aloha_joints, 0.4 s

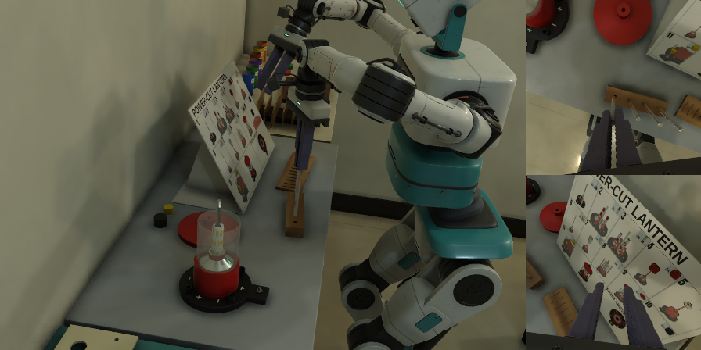R joints 113 70 -94 121 -83 69 16, 470 -221 241, 43 32 -85, 60 -80 0, 30. L joints 121 37 -106 116 -67 83 96, 374 128 193, 0 0 -100, 37 -93 0, 6. Torso joints 289. Base. Camera 475 1348 819, -1 -88 -48, -100 -3 7
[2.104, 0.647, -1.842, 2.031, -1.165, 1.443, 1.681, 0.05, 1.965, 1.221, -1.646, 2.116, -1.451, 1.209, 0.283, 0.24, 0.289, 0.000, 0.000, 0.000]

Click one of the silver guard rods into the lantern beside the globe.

[2.157, 0.761, -1.855, 1.880, -1.132, 1.576, 1.468, 0.00, 1.967, 1.221, -1.645, 2.114, -1.448, 1.212, 0.282, 0.24, 0.288, 0.000, 0.000, 0.000]
